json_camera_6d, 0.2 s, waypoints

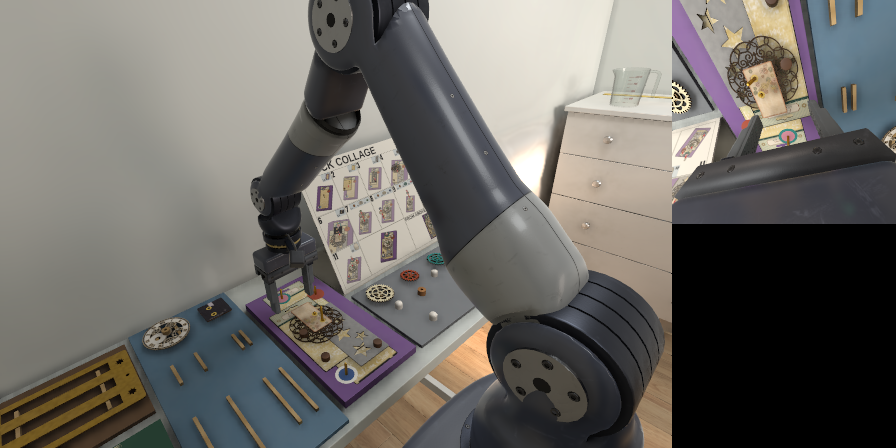R -86 144 753, 8 88 46, -76 35 -54, 68. Base. Camera 537, -7 -89 -46
{"arm": {"position": [-0.086, 0.144, 0.753], "rotation": [0.640, 0.311, -0.703, -0.765, 0.347, -0.543], "gripper": 0.068}, "base": [0.000, 0.000, 0.000]}

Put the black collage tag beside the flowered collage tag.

{"arm": {"position": [-0.137, 0.142, 0.765], "rotation": [0.640, 0.311, -0.702, -0.765, 0.345, -0.544], "gripper": 0.068}, "base": [0.000, 0.000, 0.000]}
